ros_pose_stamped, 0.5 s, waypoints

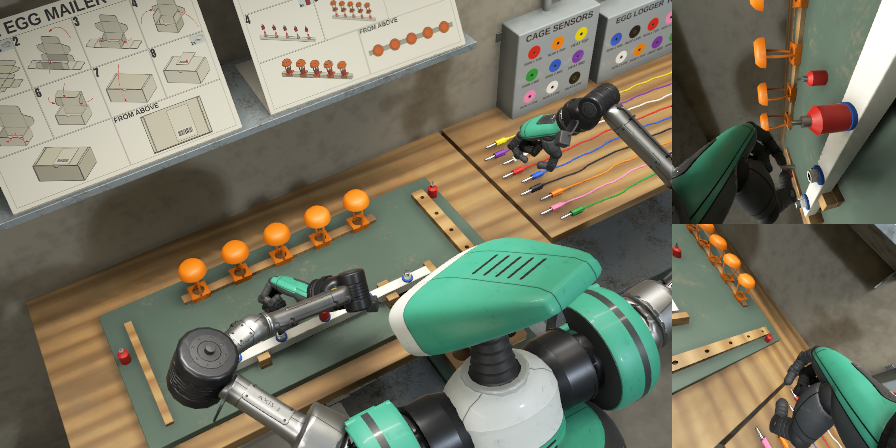R 531 -396 183, 1 1 -100, 90 43 1, 10, tips 17 30 106, 18 65 108, 6 44 74, -10 40 66, -21 39 60. L 522 224 92, 6 78 -63, -100 2 -7, 1, tips 18 -34 106, 18 -56 108, 7 -44 66, -10 -42 59, -21 -40 53. Base. Camera -423 447 1306, 65 -27 -71, -46 -88 -9
right_pose: {position: {x: 0.5310, y: -0.3963, z: 0.1831}, orientation: {x: -0.535, y: -0.845, z: -0.006, w: 0.001}}
right_gripper: {position: 0.0095}
right_thumb: {thumb_x: 0.0172, thumb_y: 0.0296, thumb_z: 0.1060}
right_index: {index_x: 0.0177, index_y: 0.0646, index_z: 0.1075}
right_middle: {middle_x: 0.0065, middle_y: 0.0436, middle_z: 0.0737}
right_ring: {ring_x: -0.0097, ring_y: 0.0403, ring_z: 0.0660}
right_little: {little_x: -0.0209, little_y: 0.0388, little_z: 0.0598}
left_pose: {position: {x: 0.5225, y: 0.2243, z: 0.0918}, orientation: {x: -0.642, y: 0.633, z: 0.278, w: 0.330}}
left_gripper: {position: 0.0012}
left_thumb: {thumb_x: 0.0176, thumb_y: -0.0342, thumb_z: 0.1062}
left_index: {index_x: 0.0185, index_y: -0.0564, index_z: 0.1080}
left_middle: {middle_x: 0.0067, middle_y: -0.0444, middle_z: 0.0658}
left_ring: {ring_x: -0.0099, ring_y: -0.0417, ring_z: 0.0589}
left_little: {little_x: -0.0213, little_y: -0.0404, little_z: 0.0531}
base: {forward: 0.0000, left: 0.0000, turn_left: 0.000}

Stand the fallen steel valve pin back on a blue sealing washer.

right_pose: {position: {x: 0.5310, y: -0.3964, z: 0.1831}, orientation: {x: -0.535, y: -0.845, z: -0.007, w: 0.001}}
right_gripper: {position: 0.0097}
right_thumb: {thumb_x: 0.0172, thumb_y: 0.0295, thumb_z: 0.1061}
right_index: {index_x: 0.0182, index_y: 0.0638, index_z: 0.1075}
right_middle: {middle_x: 0.0065, middle_y: 0.0437, middle_z: 0.0735}
right_ring: {ring_x: -0.0097, ring_y: 0.0402, ring_z: 0.0652}
right_little: {little_x: -0.0207, little_y: 0.0387, little_z: 0.0598}
left_pose: {position: {x: 0.5032, y: 0.2176, z: 0.0835}, orientation: {x: -0.642, y: 0.624, z: 0.278, w: 0.349}}
left_gripper: {position: 0.0000}
left_thumb: {thumb_x: 0.0180, thumb_y: -0.0367, thumb_z: 0.1050}
left_index: {index_x: 0.0187, index_y: -0.0530, index_z: 0.1065}
left_middle: {middle_x: 0.0067, middle_y: -0.0444, middle_z: 0.0668}
left_ring: {ring_x: -0.0100, ring_y: -0.0417, ring_z: 0.0583}
left_little: {little_x: -0.0213, little_y: -0.0404, little_z: 0.0541}
